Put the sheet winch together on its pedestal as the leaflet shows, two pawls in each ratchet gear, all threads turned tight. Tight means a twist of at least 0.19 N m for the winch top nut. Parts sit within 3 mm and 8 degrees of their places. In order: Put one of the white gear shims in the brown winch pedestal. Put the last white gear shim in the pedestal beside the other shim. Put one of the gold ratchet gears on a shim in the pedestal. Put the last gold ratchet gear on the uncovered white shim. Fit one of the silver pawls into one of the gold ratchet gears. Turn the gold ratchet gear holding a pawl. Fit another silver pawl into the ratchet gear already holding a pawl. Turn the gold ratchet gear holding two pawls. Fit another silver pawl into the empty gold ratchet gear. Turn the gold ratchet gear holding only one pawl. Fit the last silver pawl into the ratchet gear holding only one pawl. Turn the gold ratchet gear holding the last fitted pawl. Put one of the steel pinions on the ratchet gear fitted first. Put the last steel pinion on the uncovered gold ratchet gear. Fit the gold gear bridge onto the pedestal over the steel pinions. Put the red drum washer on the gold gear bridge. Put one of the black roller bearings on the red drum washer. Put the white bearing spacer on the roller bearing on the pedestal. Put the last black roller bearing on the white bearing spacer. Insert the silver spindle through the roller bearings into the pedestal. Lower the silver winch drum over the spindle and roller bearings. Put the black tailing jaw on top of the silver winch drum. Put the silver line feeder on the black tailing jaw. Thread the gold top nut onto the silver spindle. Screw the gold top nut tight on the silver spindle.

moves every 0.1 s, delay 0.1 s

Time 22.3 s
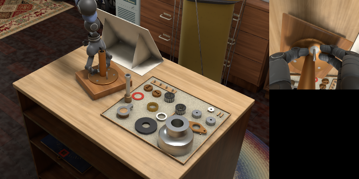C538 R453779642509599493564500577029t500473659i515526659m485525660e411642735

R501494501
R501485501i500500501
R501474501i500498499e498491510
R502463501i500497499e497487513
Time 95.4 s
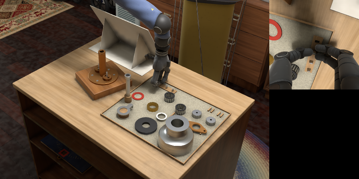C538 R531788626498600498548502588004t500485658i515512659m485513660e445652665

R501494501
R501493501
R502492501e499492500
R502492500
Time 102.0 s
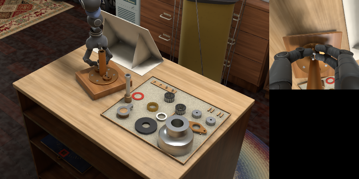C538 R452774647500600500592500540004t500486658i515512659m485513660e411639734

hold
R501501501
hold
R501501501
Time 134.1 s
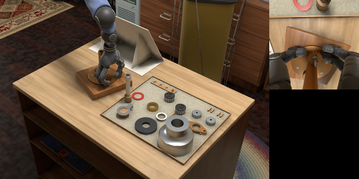C538 R470779621500600500430500428046t500465659i515533660m485536661e420651706

R509500499m500494498
R510500500
R510501502m500493498
R509501504
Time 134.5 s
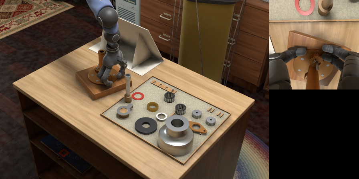C538 R474779620500600500430500428046t500465659i515533660m485535660e421652704

R508500505e500498499
R508500506m500493498e500497499
R507500507
R506500507
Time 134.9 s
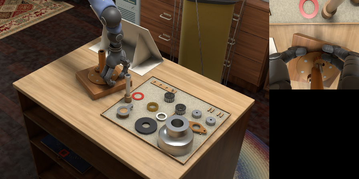C538 R477779621500600500431500428045t500465659i515533660m485532660e421651703

R505500508
R504500508
Rm500498499
Rm500500499
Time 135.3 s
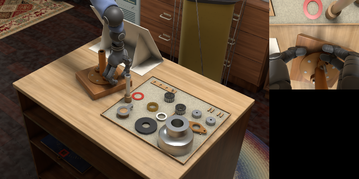C538 R479779623500600500431500428043t500465659i515533660m485529659e421652703

Rm500501500
R500500502m500502500
R501500501
R503499500m500502501
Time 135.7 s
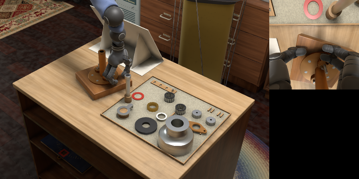C538 R479779623500600500431500428044t500465659i515533660m485530659e421652703

R504496498m500503501
R504489497
R503482498
R498480499
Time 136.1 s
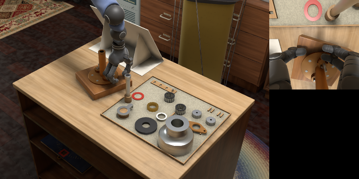C538 R480775622500600500430500429045t500465659i515533660m485533660e421650703

R491481498
R485484497
R480485497
R481487497e496490508
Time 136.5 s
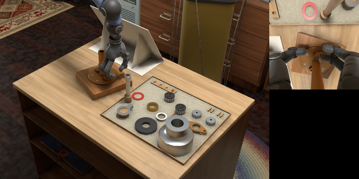C538 R474767621500600500430500428045t500465659i515533660m485533660e419647706

R485491497
R491495498
hold
hold
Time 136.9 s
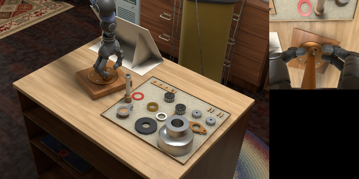C538 R469765620500600500430500428045t500465659i515533660m485533660e419645708

hold
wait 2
R501499501
hold
hold
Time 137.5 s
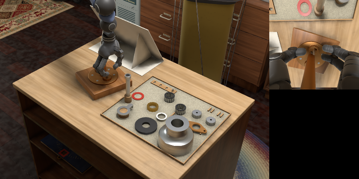C538 R469764620500600500430500429045t500465659i515533660m485533660e419645708

R509498502500497500500t500496505i500505506m500505506
R518495503500493500500t500496504
R531490504500487500500t500497503i500504504
R542487504500482500500m500501501
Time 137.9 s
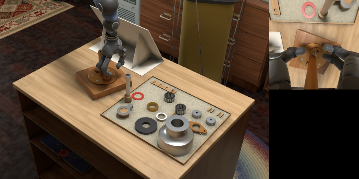C538 R476762620500600500438500422054t500462663i515538666m485538665e420644705

R550487502500478500500e511485473
R553490499501477500500
R553496495501476500500t500499500e519487461
R553506493501476500500t500499501
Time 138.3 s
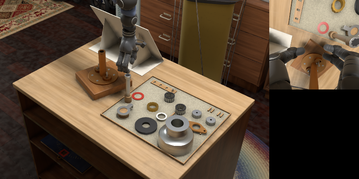C538 R498758620499600500468500405054t500461663i515538666m485538666e426639691

R552512489500476499500
R551516486500476499500e527508459
R549517482500476500500e531508457
R548517477500476500500e533509458
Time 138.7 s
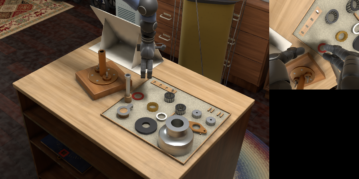C538 R519764614499600500504500400055t500460664i515538666m485538666e439642672

R546518474500476499500e533509461
R543518473500477499500e534507463
R537516474499480500500
R530515477499484500500
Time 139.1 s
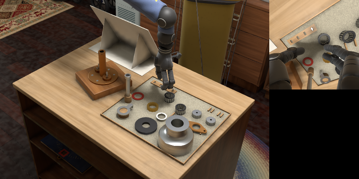C538 R537772602500600501537501407055t500460664i515538666m485538666e454645655

R519515486499490500500
R510510493499495500500
R504505499
hold
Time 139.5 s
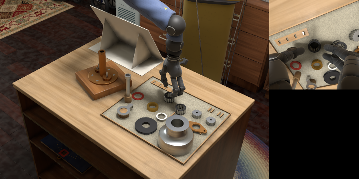C538 R543776597499600500546501411055t500460664i515538666m485538666e460648650

hold
R501500500
hold
hold
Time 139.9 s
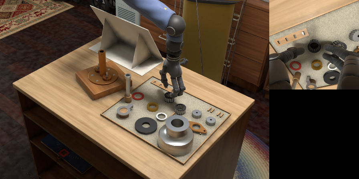C538 R543776597500600500546500411055t500460664i515538666m485538666e460648650

hold
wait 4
R501505501
R500511501
R500518501
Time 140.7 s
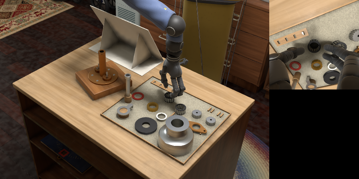C538 R542778597500600500546500411055t500460664i515538666m485538666e460650650

R500523501
R501522502e502510500
R501518502
R501511501
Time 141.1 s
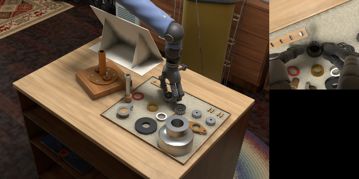C538 R542787598500600500546500411055t500460664i515538666m485538666e461654650

R501507501
hold
hold
Rt500502497i500496494m500496494
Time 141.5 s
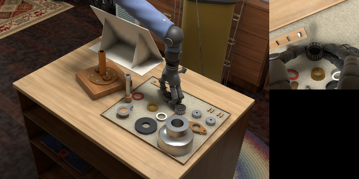C538 R542789598500600500546500411055t500460664i515538666m485538666e462656650

R501501501500499500500t500512494i500488494m500488494
Ri500488496m500488496
Rt500508497i500502500m500494499
Rt500496503i500498499m500499499
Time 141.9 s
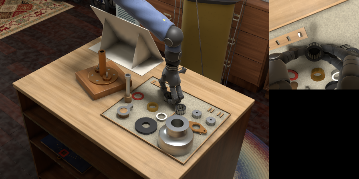C538 R542789598500600500546500411041t500467660i515531661m485530661e461656650

Rt500501502i500494497m500496498
Rt500506499i500489495m500492496
Rt500510497i500491497
Rt500511496i500491498m500492498
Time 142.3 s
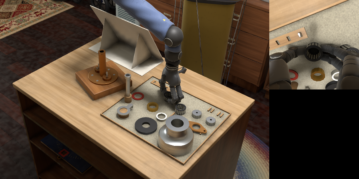C538 R542789598500600500546500411040t500465662i515529659m485528659e461656650

Rt500511493
hold
hold
R501499500
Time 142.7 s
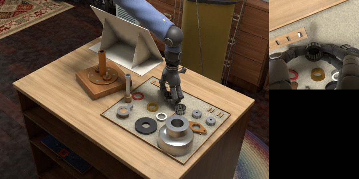C538 R542789598500600500546500411039t500466660i515529660m485528660e461656650

R501497500
R501494500500496500500
R501492499500490500500
R502492497500482500500
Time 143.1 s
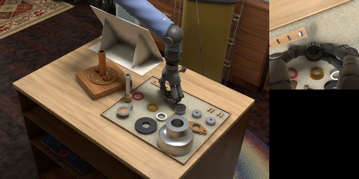C538 R542787597500600500552500415039t500466660i515529660m485527660e461654650

R502493496500475500500e504487495
R502496495500471500500e504487495
R502499495500469500500e506489494
R502502495500471500500e505492495
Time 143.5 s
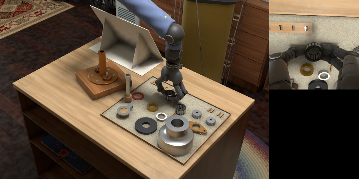C538 R543786595500600500582500443039t500466660i515529660m485527660e463649647

R501504496500475500500e506496495
R501508498500482500500e505499496
R502508499500489500500
R501507501
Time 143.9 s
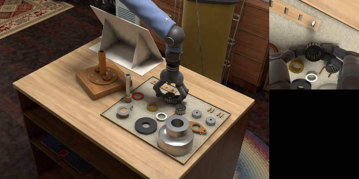C538 R543788594500600500595500469039t500466660i515529660m485527660e466648645

R501503501
hold
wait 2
Rt500505498i500495498m500496498
Rt500499500i500499500m500499500
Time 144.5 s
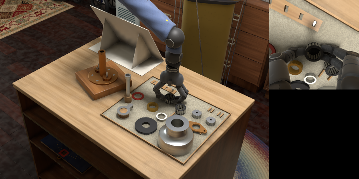C538 R543789594500600500595500469039t500466660i515529660m485527660e466649645

Rt500499500i500501500m500502500
Rt500498500i500503500m500503500
Rt500497500i500504500m500504500
Rt500495504i500507504m500508504
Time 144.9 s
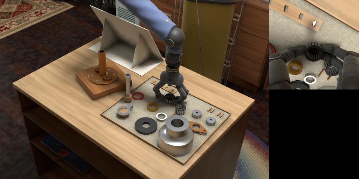C538 R543789594500600500595500469044t500464660i515531660m485530660e466649645

Rt500497503
Rt500499502
R501499500t500501500
R501497500
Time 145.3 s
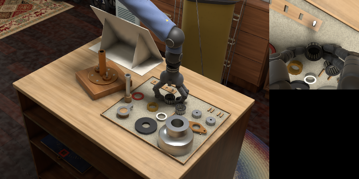C538 R543789594500600500595500469054t500460663i515537664m485537664e466649645

R501491501
R501484501
R501481501
R501483501
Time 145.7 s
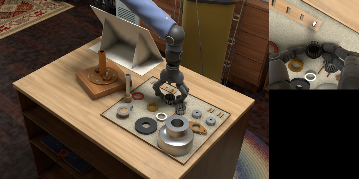C538 R543784594500600500595500469053t500461663i515537664m485537664e464645646

R501489500
hold
hold
R501500501
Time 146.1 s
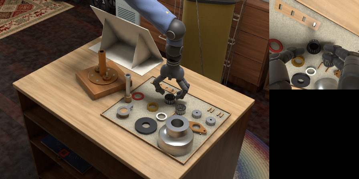C538 R543780594500600500595500469053t500461663i515537664m485537664e464644646

hold
hold
R501500503500495500500t500504497i500496496m500496496
R502499505500490500500t500513496i500488496m500488496
R503498509500483500500e502491498
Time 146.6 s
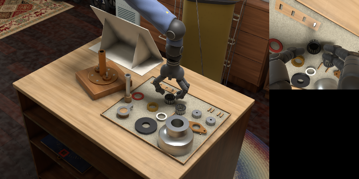C538 R543780594500600500597500474048t500464661i515535662m485534662e464643647

R503497512500477501500t500507498i500491499m500490499
R503497515500472501500i500489499m500489499
R504499516501470500500t500506500i500494499m500495500
R504499516501469500500t500504500i500495500m500495500e501489499
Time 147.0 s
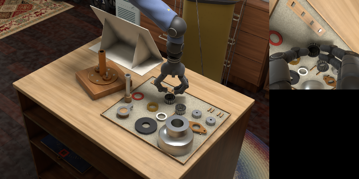C538 R544779600499600500600501510025t500473658i515521660m485521660e464639646

R504499516500469501500t500503500i500497500
R504499516500469501500t500503500i500497500
R504499516501469501500t500504500
R503499516500469500500t500500499m500499500e502488499
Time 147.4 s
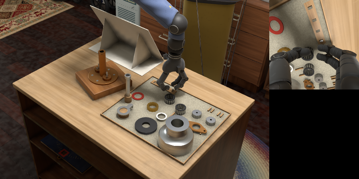C538 R545779606499600499584501554017t500478659i515518660m485518660e465634646

R504500516500470500500t500502498i500497499m500497499e502489499
R504503514500474500500t500501500i500499500m500499500e499501501
R503506511500479501500t500503499i500498499m500498499
R501506507500487500500t500501501i500501500m500501500e492516505
